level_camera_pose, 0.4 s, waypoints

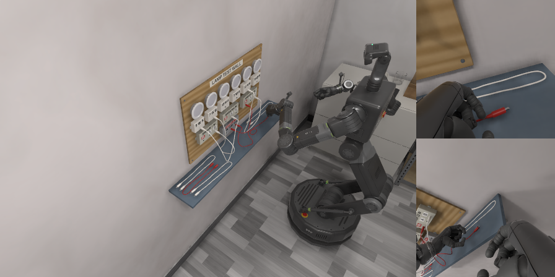R 705 1138 1621, -70 6 -72, -66 33 67, 9, tips 18 30 107, 18 64 108, 7 43 74, -10 41 66, -22 39 60. L 397 1229 1564, 23 91 35, 84 0 -54, 9, tips 18 -30 107, 18 -64 107, 7 -44 74, -10 -40 66, -21 -39 59. Base. Camera 2149, -3 68 73, 100 5 0
R676785655430506428434533567009t500500500i500500500m500500500r500500500l500500500 L599807641523591535584500446009t500500500i500500500m500500500r500500500l500500500 B500500500

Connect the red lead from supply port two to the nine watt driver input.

Rt500501499m500500499r500500499 L592810647523591536584500446009l501500500
